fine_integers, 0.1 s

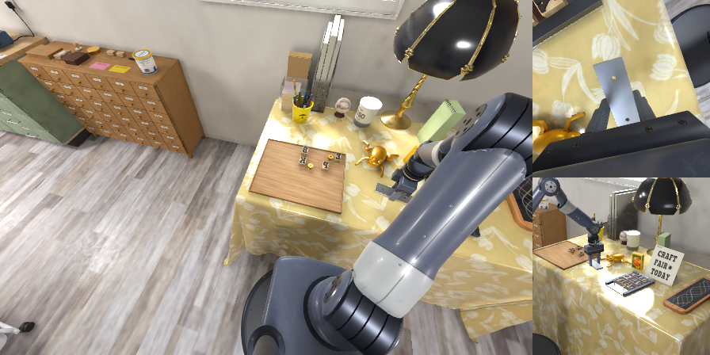R 510 -203 74, -1 -3 -100, -97 25 0, 43. Base. Camera 10 172 751, 54 15 -83, 26 -96 0
50957,-20345,7360,19078,-24657,314,4335,0,0,0

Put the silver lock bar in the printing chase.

50666,-27257,7403,19693,-24324,243,3195,-11,-18,-3
